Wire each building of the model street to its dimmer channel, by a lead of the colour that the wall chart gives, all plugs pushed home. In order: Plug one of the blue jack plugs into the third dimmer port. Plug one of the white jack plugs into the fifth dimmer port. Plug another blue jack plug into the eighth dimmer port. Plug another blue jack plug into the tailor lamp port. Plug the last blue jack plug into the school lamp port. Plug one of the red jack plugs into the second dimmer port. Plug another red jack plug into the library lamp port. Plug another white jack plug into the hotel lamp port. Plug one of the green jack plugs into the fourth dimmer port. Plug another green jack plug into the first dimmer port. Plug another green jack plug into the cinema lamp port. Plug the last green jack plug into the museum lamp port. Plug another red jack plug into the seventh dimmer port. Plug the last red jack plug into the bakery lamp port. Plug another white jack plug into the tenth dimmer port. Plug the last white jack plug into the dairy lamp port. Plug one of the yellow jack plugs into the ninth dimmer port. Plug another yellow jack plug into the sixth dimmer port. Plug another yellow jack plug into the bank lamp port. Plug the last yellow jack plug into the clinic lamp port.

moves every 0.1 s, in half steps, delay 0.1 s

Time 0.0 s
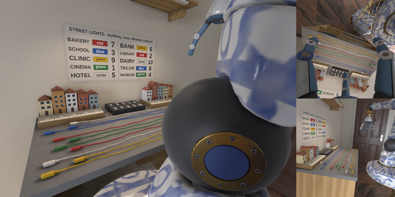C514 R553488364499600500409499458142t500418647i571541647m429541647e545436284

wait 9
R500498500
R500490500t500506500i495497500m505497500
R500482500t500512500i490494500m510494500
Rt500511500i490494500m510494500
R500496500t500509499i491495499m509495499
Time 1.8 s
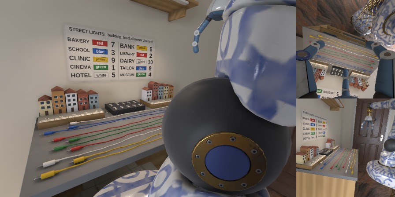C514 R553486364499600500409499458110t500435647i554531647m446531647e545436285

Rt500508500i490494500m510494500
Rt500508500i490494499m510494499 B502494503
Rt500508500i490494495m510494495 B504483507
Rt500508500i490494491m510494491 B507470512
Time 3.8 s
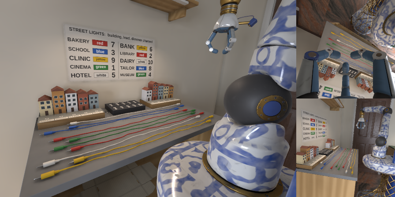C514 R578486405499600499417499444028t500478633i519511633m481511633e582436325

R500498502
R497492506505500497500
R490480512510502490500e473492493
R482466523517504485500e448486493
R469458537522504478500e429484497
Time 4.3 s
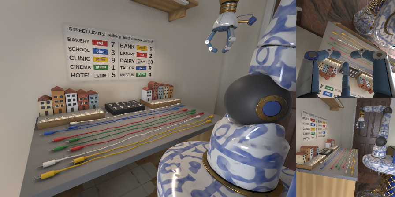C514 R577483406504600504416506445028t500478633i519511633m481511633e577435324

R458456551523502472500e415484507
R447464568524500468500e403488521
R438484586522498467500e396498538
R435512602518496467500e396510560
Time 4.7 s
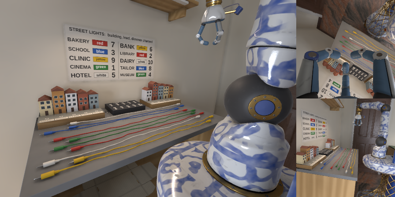C514 R568475419525595521420532449028t500478633i519511633m481511633e556432328

R434548618512492470500e406522582
R440586629507490475500e423534602
R456624632501490484500e444546616
R473658627495490493500e469558625
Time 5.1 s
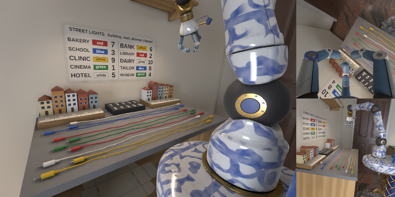C514 R557484441541587527430549449028t500478633i519511633m481511633e541437343

R487682614493492503500e496568623
R502684592492494511500e518570611
R509680571493496517500e535568598
R513662551494498521500e545562579
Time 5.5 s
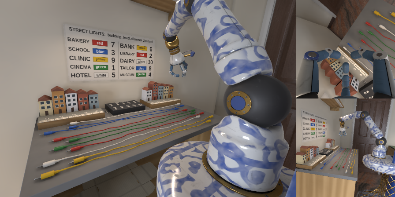C514 R554521465540589523433546442028t500478633i519511633m481511633e538452371

R514640535496502524500e547556563
R512606523498502520500e543544544
R510574514499502516500e535532529
R505540507e521516516
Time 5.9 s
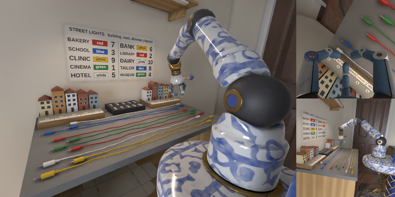C514 R556554474526595518426531441028t500478633i519511633m481511633e548467387

R502514502501500504500
hold
hold
hold
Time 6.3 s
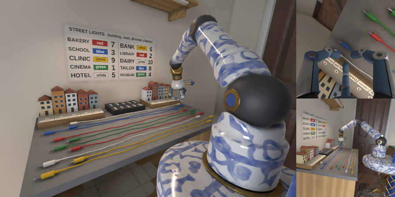C514 R556557474523596518425529441028t500478633i519511633m481511633e550467388

R502498500502504500500t500498500i502502500m497501500
R504496501504510501500t500492500i507504500m493504500
R506492501508518501500t500488503i512507505m488506505
R508488503512526502500t500486508i515508511m485508511
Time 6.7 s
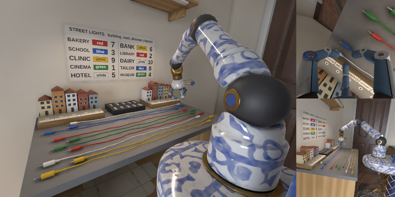C514 R557557475524595519422530446037t500473633i523513633m477513633e549467388

R509486504514530502500t500485513i514508513m486508513
R509486506515532505500
R511484506515534505500
R511484504515534505500t500497502
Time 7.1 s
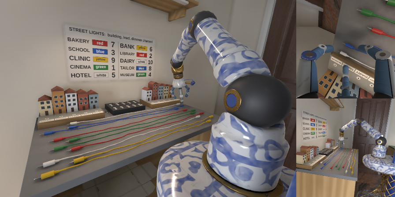C514 R559554476526594523411532468073t500456646i539522646m461522646e548465386

R509486504517534505500t500499499
R511486504517536505500t500499499
R511484506517534505500
R511484506517534505500
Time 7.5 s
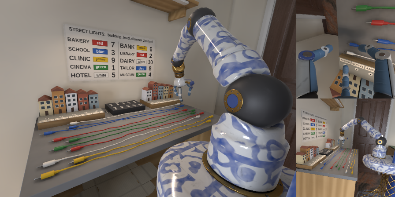C514 R562550477529591528405531500074t500455646i539522647m461523647e545463384

R511486504517534505500
R511486504519532506500
R511486506519532508500
R511486506519532508500
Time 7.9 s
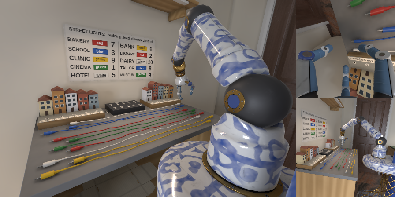C514 R564547478533589533407524528074t500455646i539522647m461523647e542461382

R511492506519532508500
R506502509519530508500
R499528514513520506500
R491554519506510503500
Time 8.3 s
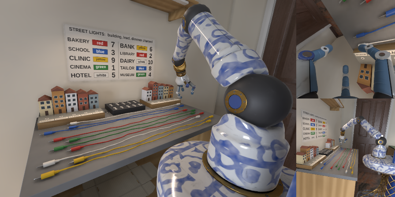C514 R566547480535586536413515548074t500455646i539522647m461523647e540462382

R491556515
R495548505
R502538498
R505532493
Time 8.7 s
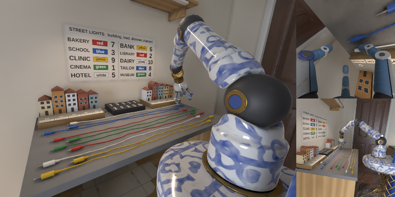C514 R565559482536586536415514550074t500455646i539522647m461523647e538469387

R511520482
R517506473
R517502473
R514502480
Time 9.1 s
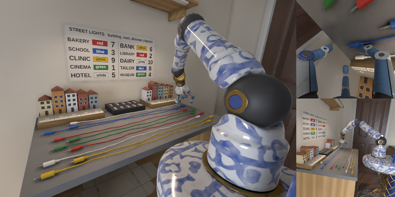C514 R567562478535586537415514550073t500455646i537523646m461523647e538467386

R508500489i503500500
hold
Ri504500501
Ri504500501
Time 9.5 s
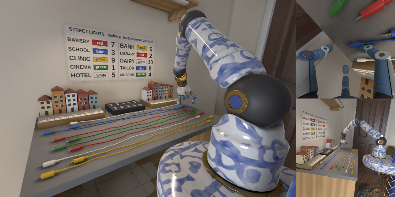C514 R569562476535586536415514550073t500455646i537523646m461523647e538465384

Rt500503499i499498497m503498498
R500494500t500507493i494495490m507496491
R500486500t500511490i490494487m511494486
R500474500t500512488i490494489m509495488
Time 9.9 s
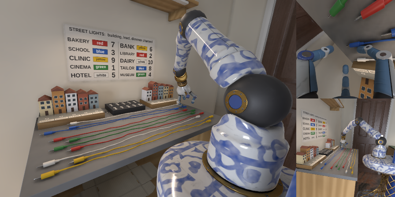C514 R569560476535586536415514550057t500462640i531518638m469518639e538465384

R500470500500498500500t500510493i490495495m509495494
R498480500496494497500t500506496i491495498m509495498
R496494497491486496500t500503499i495497500m505497500
R491502492483474493500t500503499i497498500m504497500
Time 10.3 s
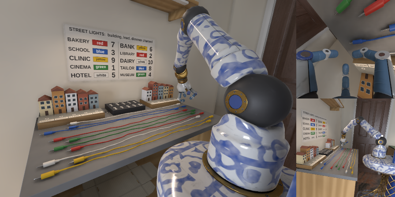C514 R568556476535587536412517545035t500472633i521512633m479512633e540463383

R490504488475462489500t500506500
R488506486470452488500t500501499i496498498m505497498
R486508487468446488500t500503497i491495495m509495495
R484508485467442490500t500500499i499500500m501500500
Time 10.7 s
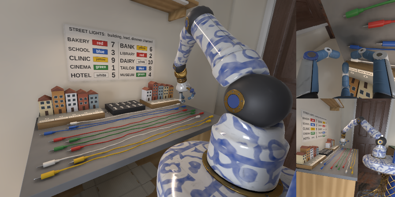C514 R566558474532590529405529514028t500475632i518510632m482510632e543462383

R484508485469442492500t500504499i497498499m503498499
R486506485471444493500t500501502i505503503m495503503
R488506488473450493500
R490504490478460496500t500500501
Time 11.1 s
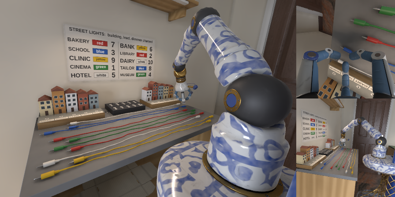C514 R562559470527594520413532464026t500478632i518510632m482510632e550463385

R493502493484468497500
R495502493490480498500
R496502497494490501500
hold
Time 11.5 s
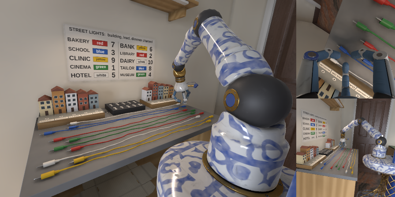C514 R561560468525595517420530447028t500478632i519511633m481511633e552464385

hold
hold
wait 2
R504506503500504500500
R509516508502508500500
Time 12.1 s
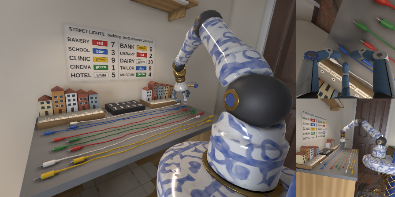C514 R561560468524596516420529447028t500478632i519511633m481511633e552464386

R514526515502512500500
R515532517500514498500
R512532512500510498500
R507526507502506500500
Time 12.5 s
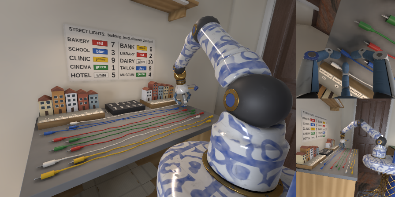C514 R564566471526596514416530454028t500478632i519511633m481511633e552470390

R504518503
R502514500
hold
hold
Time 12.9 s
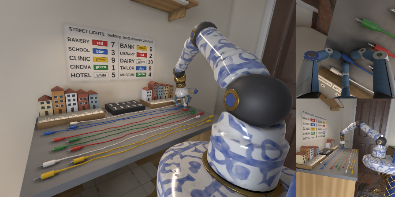C514 R564569472526595514415530456028t500478632i519511632m481511633e552472391

hold
Rt500506500i496498500m505498500
hold
Rt500502500
Rt500498500i496498500m504497500
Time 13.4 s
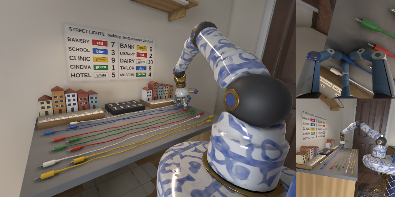C514 R564569472526595514415530456020t500483632i516509632m484509633e552471391

Ri496498500m504497500
Rm504498500
Ri496498500m504498500
Rt500504498i497498498m504498497
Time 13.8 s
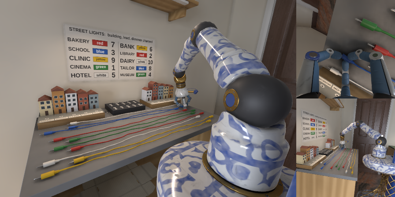C514 R564570472526595514415530456016t500480632i513507632m488506633e552472391

R502494500t500510495i489494492m512494491
R500486500t500515491i482490484m518490483
R496476497t500514491i481490483m519490482
R491470492m519490483
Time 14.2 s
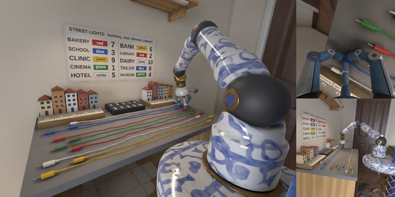C514 R564567472526595514415530456011t500484631i511506631m489505631e552470390

R486468489
R482468489
R484476489
R487486492498500500500
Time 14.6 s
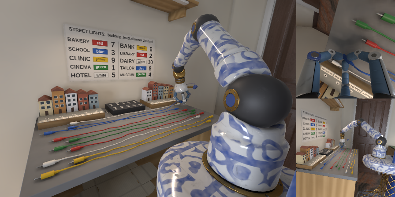C514 R561561470526595515415530456011t500484632i511505631m489505631e551467388

R492492497
R498496500
hold
Ri481491484m519492484
Rt500506503
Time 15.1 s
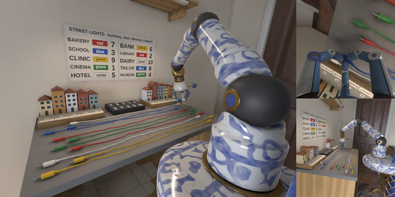C514 R560560469526596514415530456011t500484632i511505631m489505631e550465387

Rt500508506i485493488m515493488
R500500500
Rm516495488
Rt500507500i484495489
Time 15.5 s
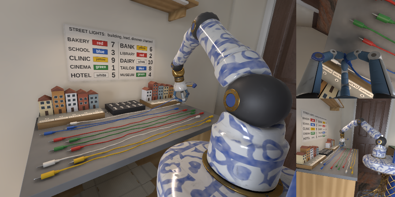C514 R560560469526596514415530456009t500487638i512504631m489503632e550465387

Rt500507500
Rt500507500i484495489
hold
hold
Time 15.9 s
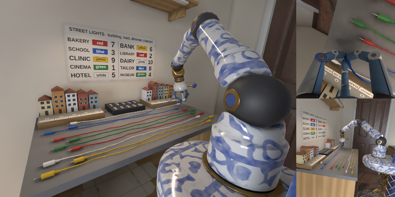C514 R560560469526596514415530456008t500489641i512505632m488504632e550465387

hold
hold
hold
R488490498502504502500
R474478497505510505500
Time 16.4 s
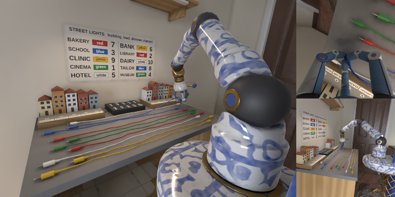C514 R560560469526596514415530456008t500489642i512505632m488504632e550465387

R450460493508518510500
R431446489510528514500
R411434488511536518500
R399432488512540523500
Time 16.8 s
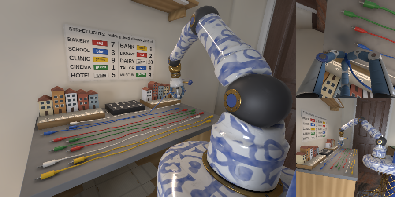C514 R550552468522596516409526469008t500489642i512505632m488504632e547461383

R387438486512544525500
R385452485510544524500
R379466486509546526500
R375478483509546528500
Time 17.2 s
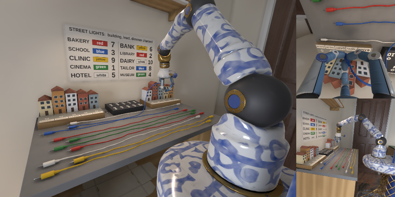C514 R527539465512597519401512501008t500489642i512505632m488504632e540456377

R373488483507548528500
R373496483507548528500
R375500485505546529500
R373500485504546531500
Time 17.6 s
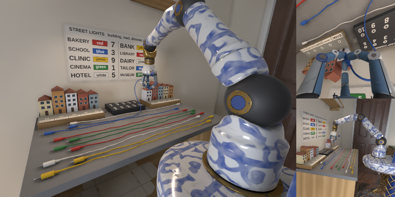C514 R496536461499597524409489540008t500489642i512505632m488504632e528458374

R375502483503548531500
R375508483501546531500
R395530487499540528500
R425556490500534524500
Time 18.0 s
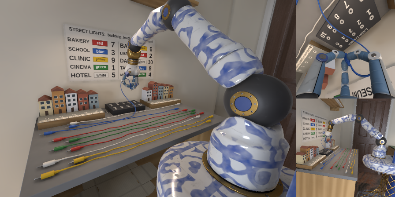C514 R472537458488596527429473565008t500489642i512505632m488504632e520461373

R458566496501522516500
R486560499501510508500e484516501
R500540502499504506500
R502520500499502504500
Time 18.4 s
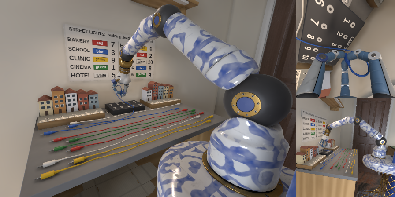C514 R461550457482594529446466577008t500489642i512505632m488504632e514467373

R502506500
hold
hold
R502500500
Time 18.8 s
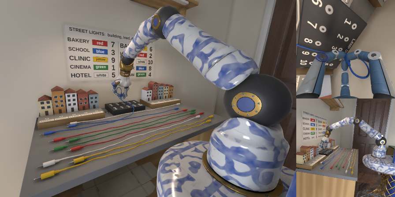C514 R461552457481594529447465577008t500489642i512505632m488504632e514467373

hold
hold
hold
hold
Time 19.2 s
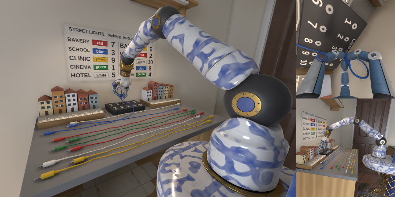C514 R461552457481594529447465577008t500489642i512505632m488504632e514467374

hold
hold
hold
hold
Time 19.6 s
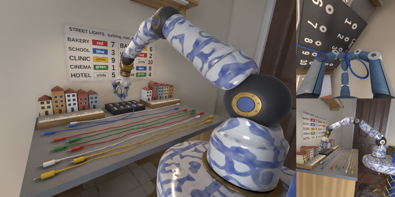C514 R461552457481594529447465577008t500489642i512505632m488504632e514467374

R502502498502500498500
R505506497
R507510493504502499500
R509514494505502497500
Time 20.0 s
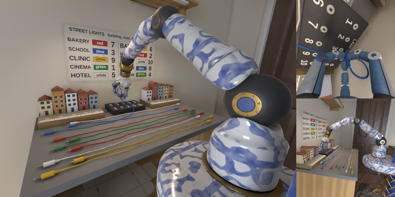C514 R461553457482594530447465577008t500489642i512505632m488504632e514466372

R506514499
R501512506
R501510508
R501508506
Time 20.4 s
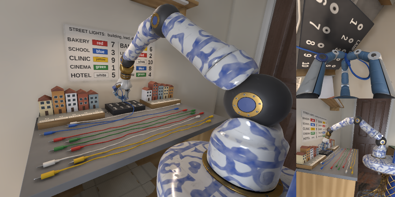C514 R463556457483593532447464577008t500489642i512505632m488504632e513467372

R501508504
R502508502
R500510502
R500512500
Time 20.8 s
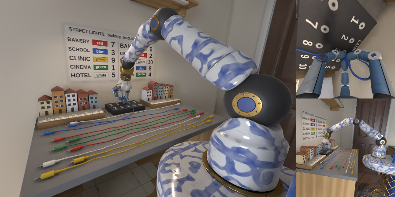C514 R463557458483593532447464577008t500489642i512505632m488504632e513468373

R500512500
R500512498
hold
hold
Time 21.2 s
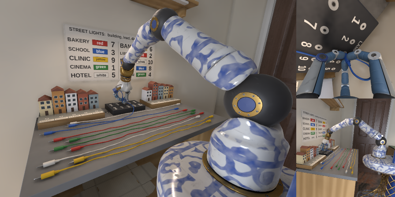C514 R463559458483593532447464577008t500489642i512505632m488504632e512468374

hold
R500502500t500503499i491497495m509497494
R500500500t500501500i499500500m501500500
R500498500t500499500i501500500m499500500
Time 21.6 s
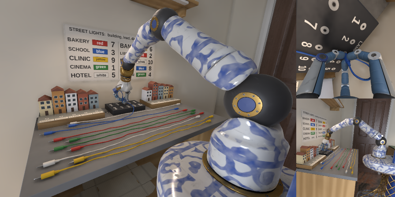C514 R463559458483593532447464577008t500489642i512505632m488505633e512468374

Rt500498500i502501500m499501500
R500494502494500497500t500497499m498501499
R499490504487500494500t500497499i502502499m498502499
R497484506479500490500t500492496i507505500m493505500
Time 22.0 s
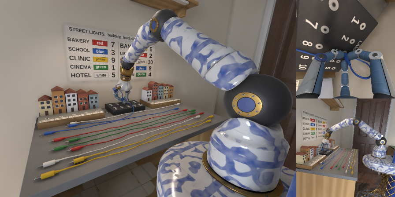C514 R463558458485594529446467578012t500487642i514506633m486505632e512469374

R497480508476500487500t500490494i509507500m492507500
R497484506478500488500t500493494m494505501
R499488504481500491500t500498495i503502500m499502500
Rt500501497i499500500m502499500
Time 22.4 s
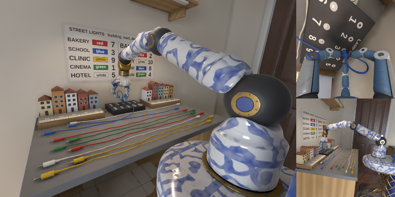C514 R462554458493599512444486582031t500478634i522512632m479511633e510484383

R502498500496500499500i497498500m503499500
Rt500501499i496498500
hold
Rt500502500m502499500
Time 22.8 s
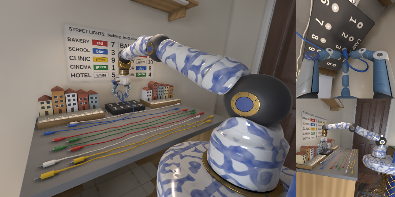C514 R462554458493599510444488582026t500479633i519511632m482511633e510486383

R500500500t500504500i496498500m504497500
R500502502t500504500m504497500
Rt500504500i496498500m504497500
Rt500504500i496498500m505498500
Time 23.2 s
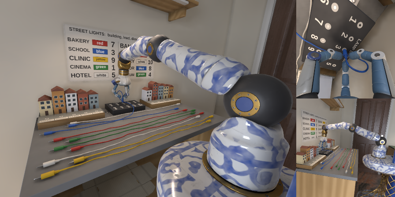C514 R462554459493599510444488582018t500483633i515509632m485508633e510486384

R500500500t500504500i496498500m505498500
Rt500504500i496498500m505498500
R500502500t500504500i496498500m505497500
R500504500t500504500i496498500m505497500
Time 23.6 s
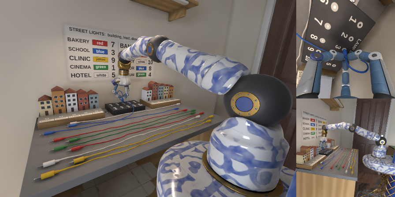C514 R462555459493599510444488582006t500489633i511506632m491505633e510486384

R500508500t500505500i496497500m505497500
R500512500t500499500i499499499m501499499
R500516500t500506496i491494493m510494492
R500522500t500512491i483490485m517489484
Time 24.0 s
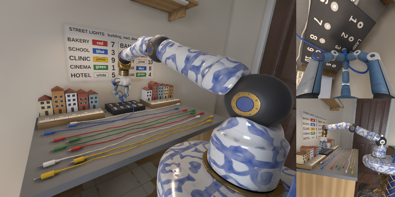C514 R462555459493599511444487582003t500490632i509506632m493505633e510486384

R500524500t500517488i479487480m522487479
R498524500i479487481
R498518500
hold
